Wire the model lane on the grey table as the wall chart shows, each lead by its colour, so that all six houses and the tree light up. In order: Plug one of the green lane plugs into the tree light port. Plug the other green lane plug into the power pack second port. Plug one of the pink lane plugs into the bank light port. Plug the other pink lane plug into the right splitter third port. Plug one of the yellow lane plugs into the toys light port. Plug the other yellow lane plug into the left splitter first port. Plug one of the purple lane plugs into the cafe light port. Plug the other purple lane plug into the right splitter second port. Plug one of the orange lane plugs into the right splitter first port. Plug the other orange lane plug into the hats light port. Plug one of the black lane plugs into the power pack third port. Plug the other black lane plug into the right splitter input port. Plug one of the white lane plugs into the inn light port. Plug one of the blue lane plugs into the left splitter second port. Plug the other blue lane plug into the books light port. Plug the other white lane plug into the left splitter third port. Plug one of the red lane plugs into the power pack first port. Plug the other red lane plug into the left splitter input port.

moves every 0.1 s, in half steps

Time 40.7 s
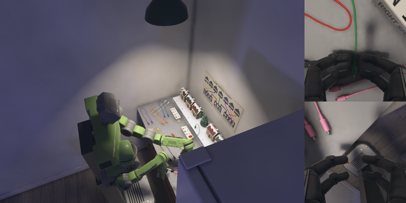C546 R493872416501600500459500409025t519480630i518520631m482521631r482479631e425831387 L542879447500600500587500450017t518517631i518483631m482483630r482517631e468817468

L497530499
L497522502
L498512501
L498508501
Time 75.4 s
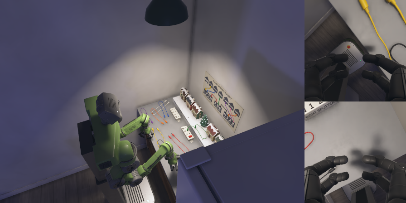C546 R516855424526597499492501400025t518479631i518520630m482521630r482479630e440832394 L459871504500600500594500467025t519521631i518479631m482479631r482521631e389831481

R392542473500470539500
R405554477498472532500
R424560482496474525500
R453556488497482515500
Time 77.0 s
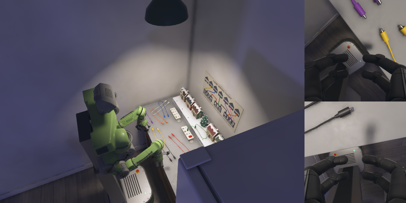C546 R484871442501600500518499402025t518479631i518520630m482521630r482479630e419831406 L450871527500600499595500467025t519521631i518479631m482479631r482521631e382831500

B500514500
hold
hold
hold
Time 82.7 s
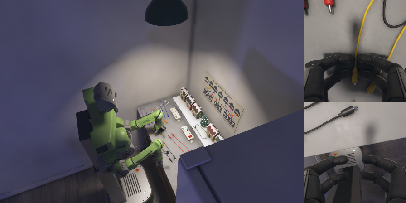C546 R484871442500600500518500402025t518479631i518520630m482521630r482479630e418831409 L488884525500600500417500445006t519510630i518488630m482487631r482513631e415843512

Lt500497500i500504500m500499500r500501500
Lt500497500i500504500
Lt500497500i500504500
Lt500496500i500505500
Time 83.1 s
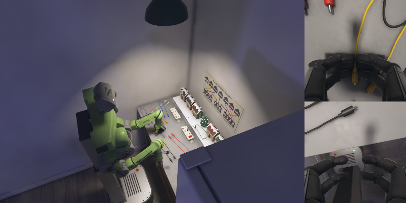C546 R484871442500600500518500402025t518479631i518520630m482521630r482479630e418831409 L488884525500600500417500445000t519507631i518492631m482486631r482514631e415843512

Li500505500
Lt500496500i500506500
Lt500496497i500507496m500507497r500493497
Lt500488490i500518486m500518489r500482489
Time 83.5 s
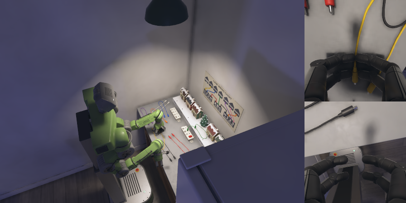C546 R484871442500600500518500402025t518479631i518520630m482521630r482479630e418831409 L488884525501600500417500445000t519507632i518493632m482488630r482512630e415843512

Lt500482484i500527476m500527480r500473480
Lt500480483i500529474m500527479r500473479
Li500529475
hold
Lr500474480
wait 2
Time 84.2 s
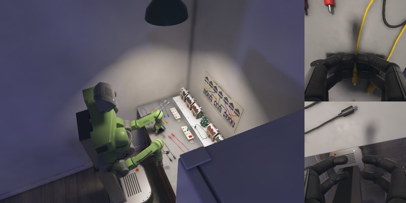C546 R484871442500600500518500402025t518479631i518520630m482521630r482479630e418831409 L488884525500600500417500445000t519506631i518493631m482489629r482511629e415843512

L497484499500508500500
L496468498500518500500
L495460496500538500500
L493458492500558500500
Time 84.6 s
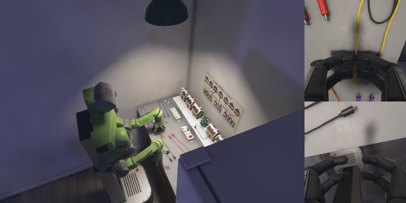C546 R484871442500600500518500402025t518479631i518520630m482521630r482479630e418831409 L487878525500600500407500463000t519506631i518493631m482489629r482511629e415840512

L490460492500572500500
L486464492498582501500
L485468495498588501500
L486470496498590501500
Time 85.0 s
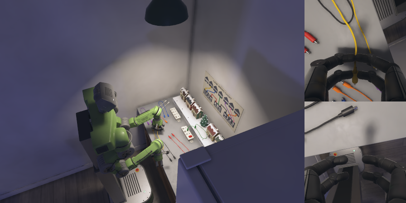C546 R484871442500600500518500402025t518479631i518520630m482521630r482479630e418831409 L485870523500600499403500524000t519506631i518493631m482489629r482511629e413833512

L487474498498590501500
L488476500498592501500
L491478501499592503500
L492480502499592503500
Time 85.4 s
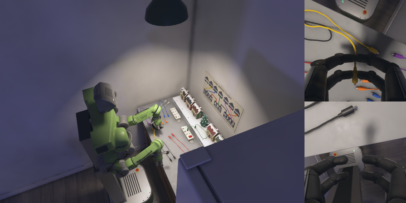C546 R484871442500600500518500402025t518479631i518520630m482521630r482479630e418831409 L483865523498600499439500580000t519506631i518493631m482489629r482511629e411826511

L495480503498590504500
L496480505498590504500e505474501
L499482505499590503500e510486501
L500482504500592504500e512492500
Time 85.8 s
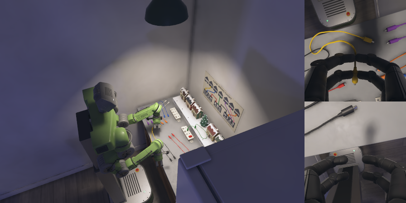C546 R484871442500600500518500402025t518479631i518520630m482521630r482479630e418831409 L482862525495600500502500600000t519506631i518493631m482489629r482511629e412820512

L502482503501592506500e512490500
L505482504503590505500e513490499
Re500502500 L508482502503590505500e511488498
L509482499503590505500e510492497
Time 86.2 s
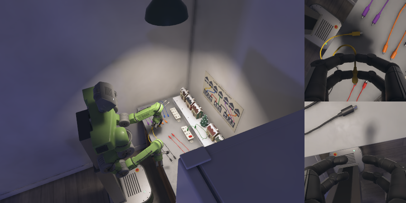C546 R484871442500600500518500402025t518479631i518520630m482521630r482479630e418831409 L484858525493600506564500577000t519506631i518493631m482489629r482511629e415818511

L511482496506590506500e509494495
L513482495507590505500e506498494
L514480492509592504500e502502492
L513480490511590503500e498508492
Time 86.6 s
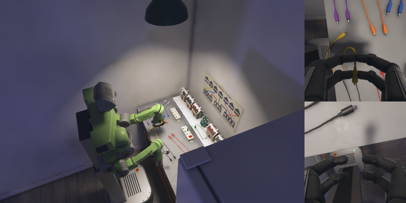C546 R484871442500600500518500402025t518479631i518520630m482521630r482479630e418831409 L487854524497599516598500520000t519506631i518493631m482489629r482511629e416817510

L514478487514588501500e492510491
Re500500500 L513476483515586498500e488516491
L513474479516586495500
L514470476517586493500
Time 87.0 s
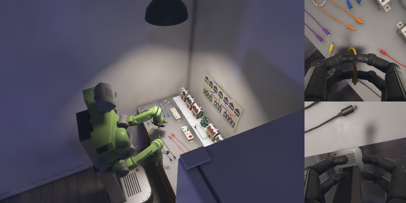C546 R484871442500600500518500402025t518479631i518520630m482521630r482479630e418831409 L491849521512596525590500457000t519506631i518493631m482489629r482511629e414820508

L512464470518586487500
L510458466521586481500
L510446462522582473500
L508436458520580467500
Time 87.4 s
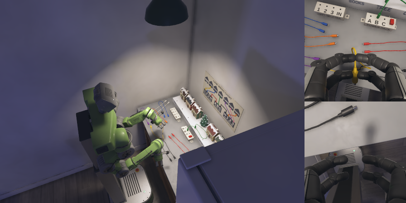C546 R484871442500600500518500402025t518479631i518520630m482521630r482479630e418831409 L494838513543587523547500412000t519506631i518494631m482489629r482511629e404824508

L506418455517574458500
L505400453512566449500
L503382454507554445500
L502372460503542445500
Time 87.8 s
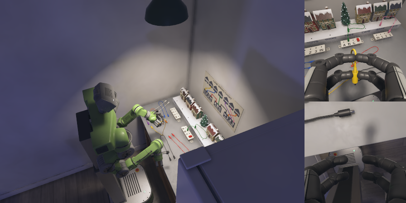C546 R484871442500600500518500402025t518479631i518520630m482521630r482479630e418831409 L496815502578563502503500400000t519506631i518494631m482489629r482511629e394829510

L500366468498530450500
L501366474497522455500
L500368479495514459500
L498370485495508464500
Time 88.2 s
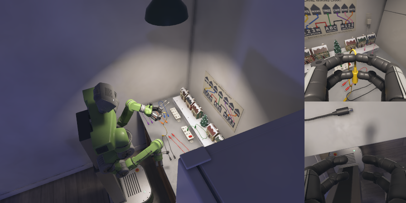C546 R484871442500600500518500402025t518479631i518520630m482521630r482479630e418831409 L497786497593535489489500401000t519506631i518494631m482489629r482511629e397830509

L497378488496506470500
L498390492496504474500
L497416495496502481500
L498446497497500488500
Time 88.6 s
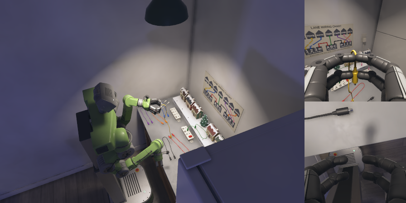C546 R484871442500600500518500402025t518479631i518520630m482521630r482479630e418831409 L497765495597519486486500401000t519506631i518494631m482489629r482511629e408825508

L499472498
hold
hold
hold
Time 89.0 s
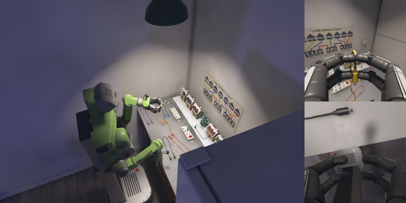C546 R484871442500600500518500402025t518479631i518520630m482521630r482479630e418831409 L497762495597518487486500401000t519506631i518494631m482489629r482511629e409823507

hold
hold
hold
hold
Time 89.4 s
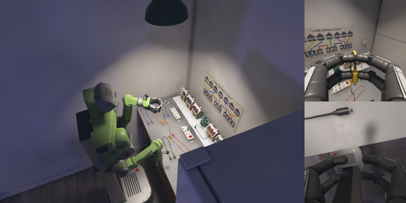C546 R484871442500600500518500402025t518479631i518520630m482521630r482479630e418831409 L497762495597518487486500401000t519506631i518494631m482489629r482511629e409824507

hold
hold
hold
hold
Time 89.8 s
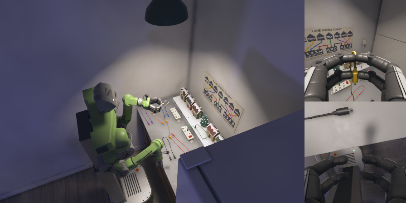C546 R484871442500600500518500402025t518479631i518520630m482521630r482479630e418831409 L497762495597518487486500401000t519506631i518494631m482489629r482511629e409824507

hold
hold
hold
hold
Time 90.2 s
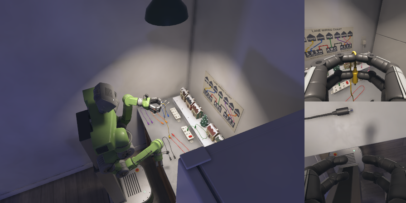C546 R484871442500600500518500402025t518479631i518520630m482521630r482479630e418831409 L497762495597518487486500401000t519506631i518494631m482489629r482511629e409824507

hold
hold
hold
hold
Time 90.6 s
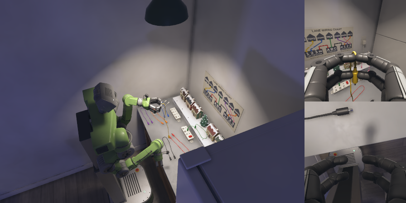C546 R484871442500600500518500402025t518479631i518520630m482521630r482479630e418831409 L497762495597518487486500401000t519506631i518494631m482489629r482511629e409824507

hold
hold
hold
hold
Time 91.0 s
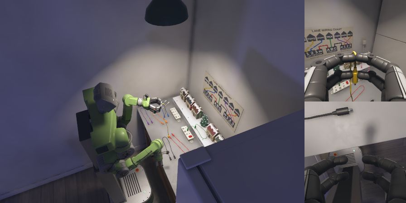C546 R484871442500600500518500402025t518479631i518520630m482521630r482479630e418831409 L497762495597518487486500401000t519506631i518494631m482489629r482511629e409824507

hold
hold
hold
hold
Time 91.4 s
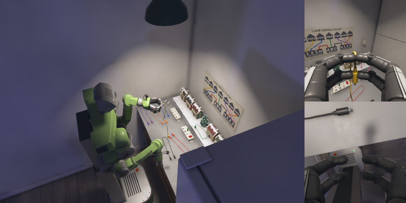C546 R484871442500600500518500402025t518479631i518520630m482521630r482479630e418831409 L497762495597518487486500401000t519506631i518494631m482489629r482511629e409824507

hold
hold
hold
hold
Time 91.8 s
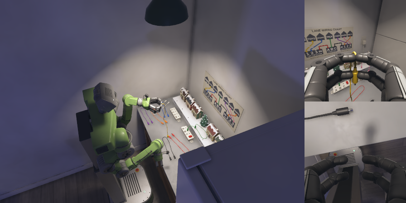C546 R484871442500600500518500402025t518479631i518520630m482521630r482479630e418831409 L497762495597518487486500401000t519506631i518494631m482489629r482511629e409824507

hold
hold
hold
hold
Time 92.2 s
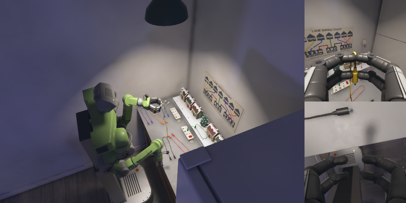C546 R484871442500600500518500402025t518479631i518520630m482521630r482479630e418831409 L497762495597518487486500401000t519506631i518494631m482489629r482511629e409824507

hold
hold
hold
hold
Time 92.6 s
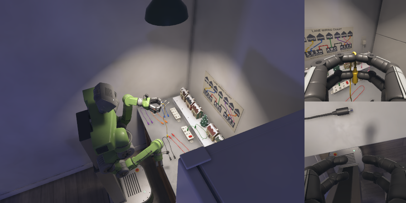C546 R484871442500600500518500402025t518479631i518520630m482521630r482479630e418831409 L497762495597518487486500401000t519506631i518494631m482489629r482511629e409824507

hold
hold
hold
hold
hold
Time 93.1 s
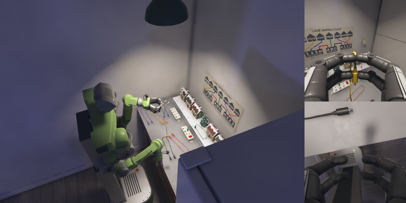C546 R484871442500600500518500402025t518479631i518520630m482521630r482479630e418831409 L497762495597518487486500401000t519506631i518494631m482489629r482511629e409824507

hold
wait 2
L498500501
L501500509
L504498519
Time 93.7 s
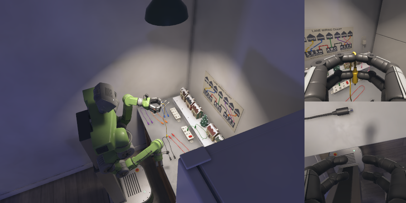C546 R484871442500600500518500402025t518479631i518520630m482521630r482479630e418831409 L497763496597518487486500401000t519506631i518494631m482489629r482511629e409824507

L509498534
L511500547
L513500555499496498500
L514500556500488496500
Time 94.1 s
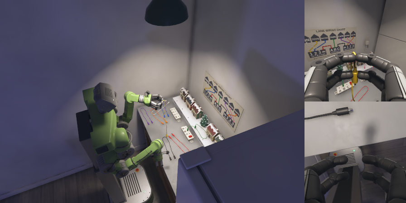C546 R484871442500600500518500402025t518479631i518520630m482521630r482479630e418831409 L499762505598517487487500401000t519506631i518494631m482489629r482511629e412824510

L510502550499478491500
L509506543500470488500
L510514541501464490500
L511526542500462493500
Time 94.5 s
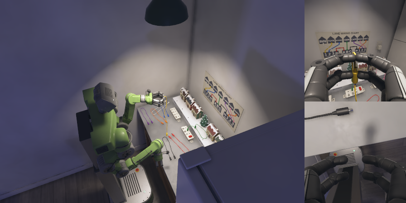C546 R484871442500600500518500402025t518479631i518520630m482521630r482479630e418831409 L502764516599511507507500400000t519506631i518494631m482489629r482511629e410828510

L512554548501470495500
L514584552501478497500
L512604544
L508612533
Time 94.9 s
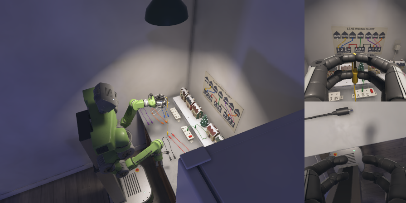C546 R484871442500600500518500402025t518479631i518520630m482521630r482479630e418831409 L505780526597509523523500403000t519506631i518494631m482489629r482511629e400837509

L508614525500496500500
L515612526500492500500
L528606537500488500500
L539598554500484500500
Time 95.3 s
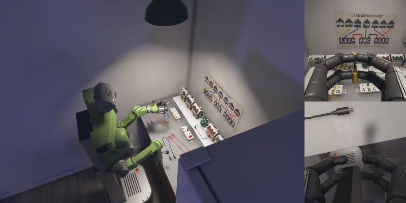C546 R484871442500600500518500402025t518479631i518520630m482521630r482479630e418831409 L509804533596509528528500404000t519506631i518494631m482489629r482511629e387844508

L548586567500480500500
L553576575499480503500r500473480
L558566580498480504500
L560558583498480504500
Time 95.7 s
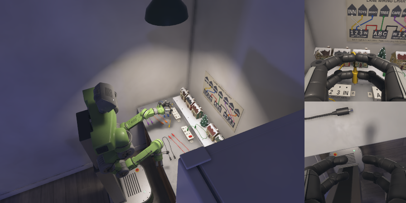C546 R484871442500600500518500402025t518479631i518520630m482521630r482479630e418831409 L520821549591510541541499409000t519506631i518494631m482489629r482511629e395847508

L562552586499480503500
L565548587499480503500
L567548586499482503500
L569548582500486500500
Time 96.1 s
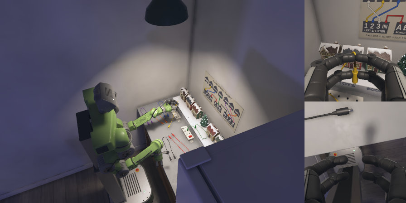C546 R484871442500600500518500402025t518479631i518520630m482521630r482479630e418831409 L534833568584512553553499415000t519506631i518494631m482489629r482511629e411848513

L570550575504490495500
L564552567507492491500
L550556550507494491500
L535558528505498493500
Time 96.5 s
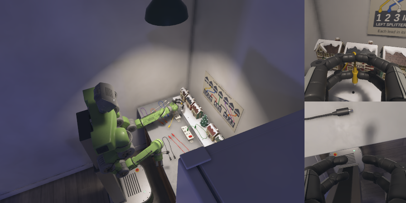C546 R484871442500600500518500402025t518479631i518520630m482521630r482479630e418831409 L548845582581506558558500419000t519506631i518494631m482489629r482511629e425847519

L519548512
L506532503501500497500
L500514500
hold
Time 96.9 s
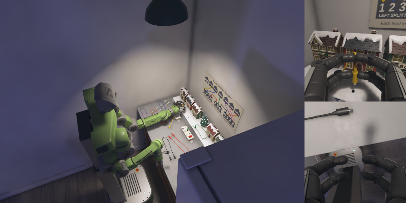C546 R484871442500600500518500402025t518479631i518520630m482521630r482479630e418831409 L551853584581503558558499419000t519506631i518494631m482489629r482511629e427848520

hold
hold
L498508504501500502500
L496518505504500502500
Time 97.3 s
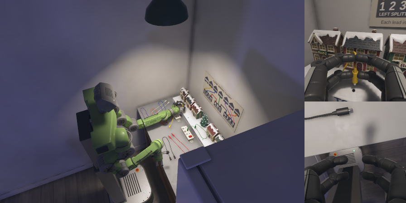C546 R484871442500600500518500402025t518479631i518520630m482521630r482479630e418831409 L551854585581504558558500419000t519506631i518494631m482489629r482511629e427848520

L497522502
L497520499
L499518498
L499518498
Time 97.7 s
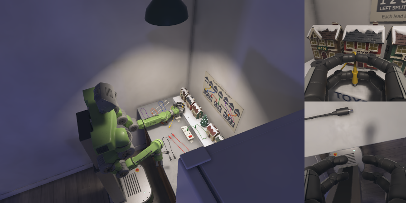C546 R484871442500600500518500402025t518479631i518520630m482521630r482479630e418831409 L551858585581503558558501419000t519506631i518494631m482489629r482510629e428848521

L496522498498500501500r500474481
L495530499496500505500
L496538500495500507500
L495546499493500509500m500527480
